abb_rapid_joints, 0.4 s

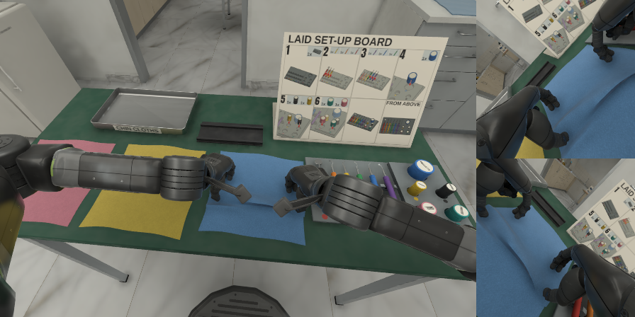R joints 45 43 -62 136 23 -88 59, 377 -108 18, 6 0 -100, 96 26 6, 39, tips 16 15 125, 24 68 126, 6 69 125, -10 40 66, -22 39 59. L joints 72 41 -91 131 30 -80 78, 393 81 16, 5 0 -100, -96 26 -4, 53, tips 16 -10 124, 23 -77 125, 6 -78 125, -10 -40 66, -22 -39 60. Torso joints 281. Base. Head 6 49. Camera 91 8 515, 62 6 -78, 10 -100 0
T_ROB_R: MoveAbsJ [44.5,43.2,-62.5,135.7,23.4,-87.7,59.3], vmax, fine, tool0;
T_ROB_R: g_MoveTo 38.9;
T_ROB_R: Set_thumb [16.4,14.5,124.9];
T_ROB_R: Set_index [23.7,67.5,125.7];
T_ROB_R: Set_middle [6.2,69.4,125.1];
T_ROB_R: Set_ring [-9.8,40.1,65.9];
T_ROB_R: Set_little [-21.6,39.2,59.5];
T_ROB_L: MoveAbsJ [72.5,41.3,-91.2,130.6,30.2,-80.1,78.1], vmax, fine, tool0;
T_ROB_L: g_MoveTo 52.6;
T_ROB_L: Set_thumb [15.6,-9.9,124.2];
T_ROB_L: Set_index [23.4,-77.2,125.4];
T_ROB_L: Set_middle [6.3,-77.8,125.2];
T_ROB_L: Set_ring [-9.7,-40.0,65.7];
T_ROB_L: Set_little [-21.5,-38.9,59.6];
Set_torso [281.4];
Set_base [0.0,0.0,0.0];
Set_head [5.6,48.7];

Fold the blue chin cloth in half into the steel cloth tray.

T_ROB_R: MoveAbsJ [44.0,43.7,-62.7,135.1,21.7,-85.9,58.9], vmax, fine, tool0;
T_ROB_R: g_MoveTo 18.0;
T_ROB_R: Set_thumb [15.2,16.6,124.6];
T_ROB_R: Set_index [23.7,57.6,125.8];
T_ROB_R: Set_middle [6.2,61.1,125.2];
T_ROB_R: Set_ring [-9.8,40.1,66.1];
T_ROB_R: Set_little [-21.4,39.4,59.3];
T_ROB_L: MoveAbsJ [72.1,41.7,-91.3,130.1,28.5,-79.0,77.9], vmax, fine, tool0;
T_ROB_L: g_MoveTo 41.9;
T_ROB_L: Set_thumb [15.1,-11.4,124.3];
T_ROB_L: Set_index [23.3,-68.9,125.4];
T_ROB_L: Set_middle [6.3,-69.5,125.2];
T_ROB_L: Set_ring [-9.7,-40.1,65.3];
T_ROB_L: Set_little [-21.2,-39.1,59.3];
Set_base [0.1,0.0,0.0];
Set_head [5.8,48.6];
